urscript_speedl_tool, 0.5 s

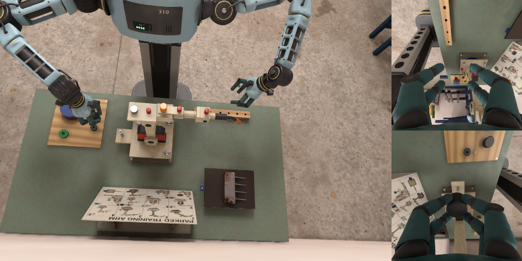R -291 1028 403, 20 98 -2, 8 1 100, 14, tips 19 -14 130, 19 16 130, -19 16 130, -19 -15 130. L 280 1005 509, -50 86 2, -5 0 -100, 44, tips 18 31 131, 19 -30 131, -19 -31 131, -19 30 131. Base. Camera 1325, 10 94 33, 99 -11 0

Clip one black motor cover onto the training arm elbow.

speedl(in_tool([-0.188, 0.006, -0.171, 0.02, 0.00, 0.04]), a=5) # right
rq_move(255) # right
set_thumb([0.000, 0.000, 0.000]) # right
set_index([0.000, 0.000, 0.000]) # right
set_middle([0.000, 0.000, 0.000]) # right
set_ring([0.000, 0.000, 0.000]) # right
speedl(in_tool([0.000, 0.000, 0.000, 0.00, 0.00, 0.00]), a=5) # left
rq_move(153) # left
set_thumb([0.000, 0.000, 0.000]) # left
set_index([0.000, 0.000, 0.000]) # left
set_middle([0.000, 0.000, 0.000]) # left
set_ring([0.000, 0.000, 0.000]) # left
set_base([0.000, 0.000, 0.000])
